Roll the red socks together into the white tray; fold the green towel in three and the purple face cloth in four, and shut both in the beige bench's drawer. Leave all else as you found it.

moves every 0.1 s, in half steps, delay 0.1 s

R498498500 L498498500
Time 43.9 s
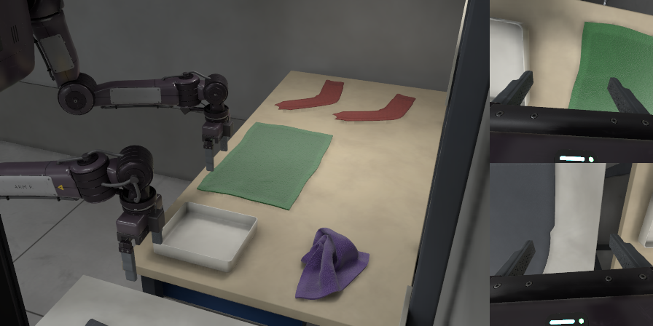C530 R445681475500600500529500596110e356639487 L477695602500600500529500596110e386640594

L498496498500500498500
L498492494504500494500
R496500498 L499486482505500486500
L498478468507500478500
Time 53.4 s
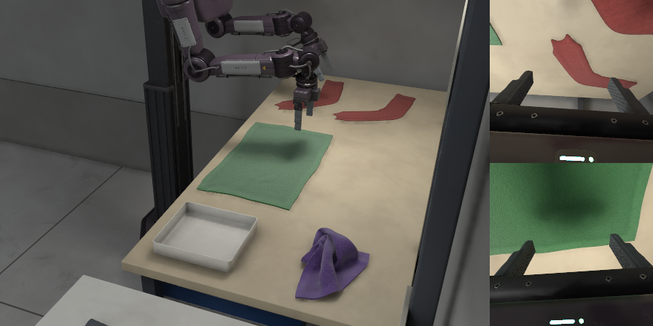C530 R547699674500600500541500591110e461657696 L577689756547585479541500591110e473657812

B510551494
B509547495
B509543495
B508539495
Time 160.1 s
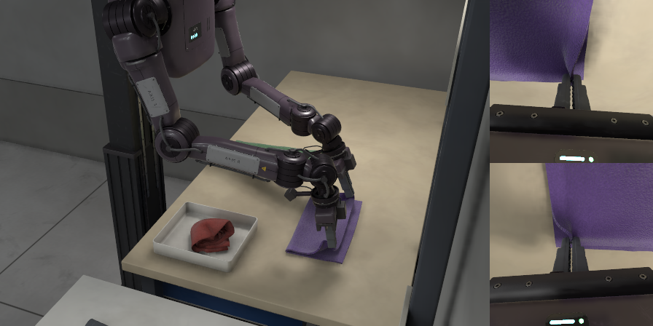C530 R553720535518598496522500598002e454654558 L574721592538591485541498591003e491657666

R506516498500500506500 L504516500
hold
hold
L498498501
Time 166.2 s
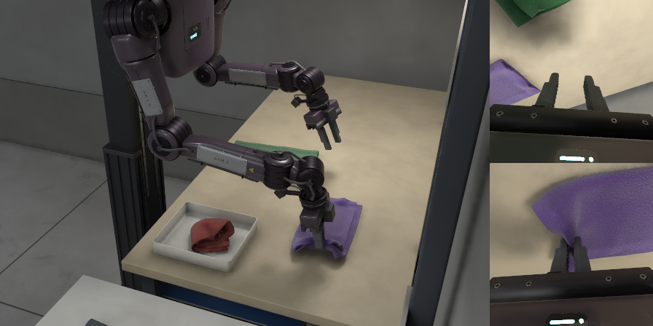C530 R545718537520598499536493593007e447657564 L565700632537592487572481567036e468658687

R517440567481500482500
R518452579491500484500
R521466587499500487500
R523480592501500493500
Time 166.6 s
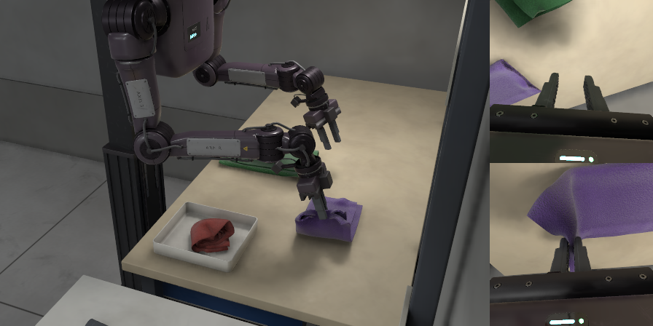C530 R548705551533594489537498593007e439658560 L565700632537592487572481567036e468658687

R523494592500500496500
R522512588499500498500
R521526587496500500500
R521540582488500498500
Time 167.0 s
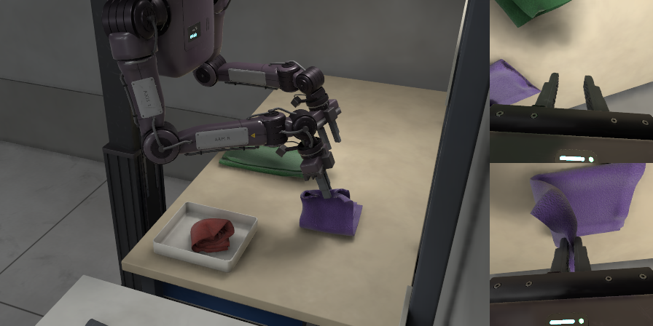C530 R554704571537592489537497593007e445657559 L565700632537592487572481567036e468658687

R523548571484500494500e559482490
R526550546488500488500
R526550521496498484500
R525540507501498487500
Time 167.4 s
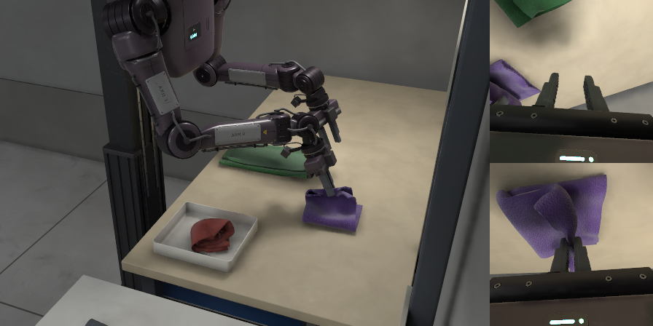C530 R559715586541589480537503593007e456654558 L565700632537592487572481567036e468658687

R521526498502500488529
R513512495
hold
hold
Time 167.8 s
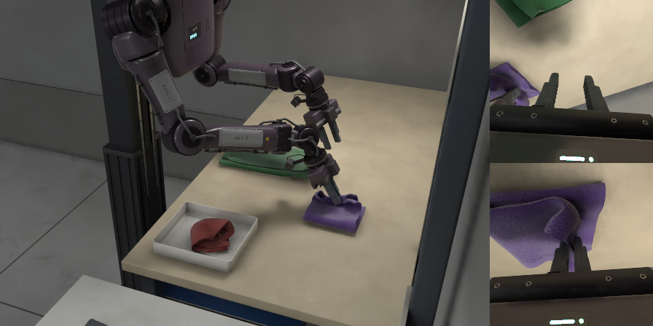C530 R564721587548586481537500593007e458653560 L565700632537592487572481567036e468658687

hold
hold
hold
hold
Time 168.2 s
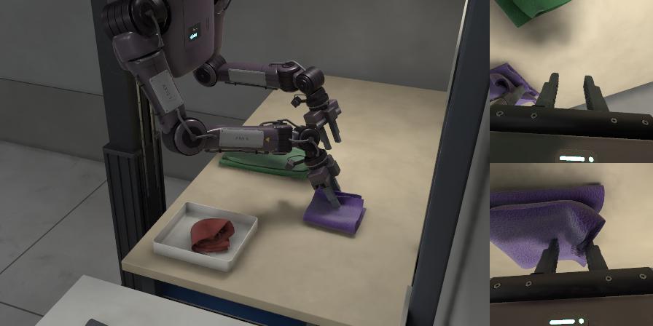C530 R565722586548586481537500593036e458653560 L565700632537592487572481567036e468658687

R499494503499500498509
R504480516504500494500
R508462525510502492511
R501448513510502498500
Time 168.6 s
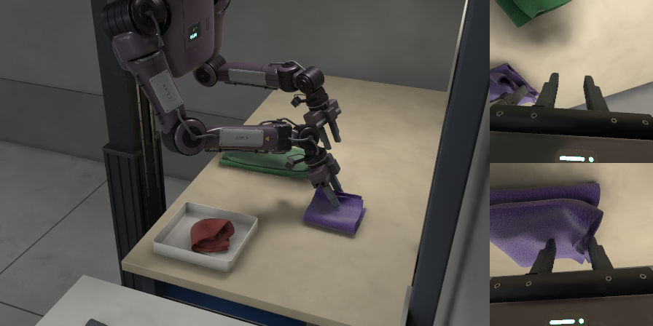C530 R565720588550585482537498593045e458653561 L565700632537592487572481567036e468658687

R489442489505502507504
R471456458501502517500
R460474435500502522500
R456486425505500511500
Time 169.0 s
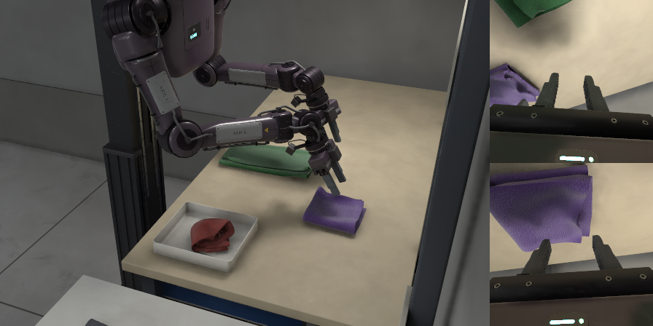C530 R563709586545588485538496592060e455654559 L565700632537592486572481567036e468658687

R455494430512500497500
R462498440514500486500
R470498454511498480500
R476500464506498484500
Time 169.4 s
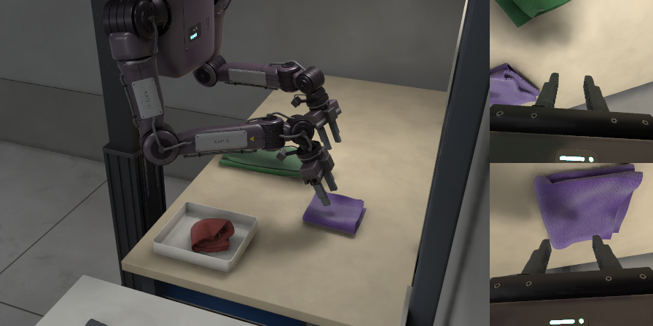C530 R554707571545589491538490592060e441658558 L565700632537592487572481567036e468658687

R481500471504498490500
R489500483
hold
hold
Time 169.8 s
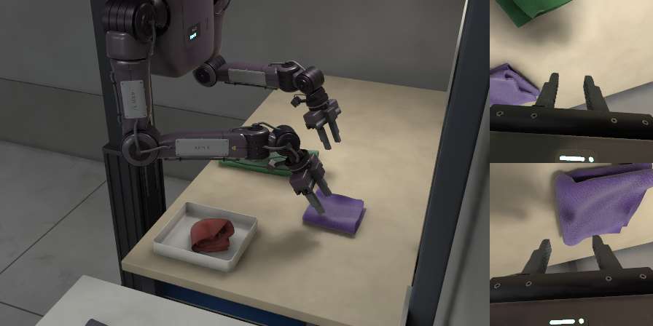C530 R550707565552585496536483592060e431659559 L565700632537592487572481567036e468658686

hold
hold
R508516499
R519534499
R523544499
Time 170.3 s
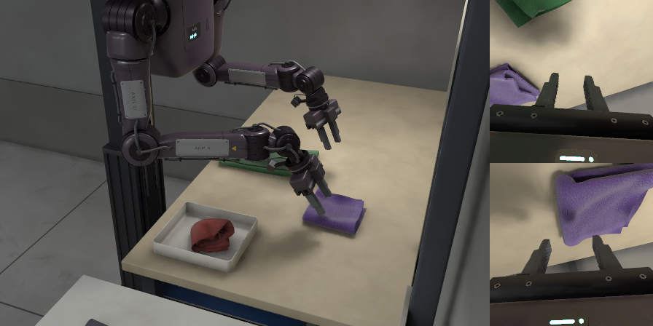C530 R551709564552585495536483592060e432659559 L565700632537592487572481567036e468658687

R519546499
R513542499
R504538500
R500530500
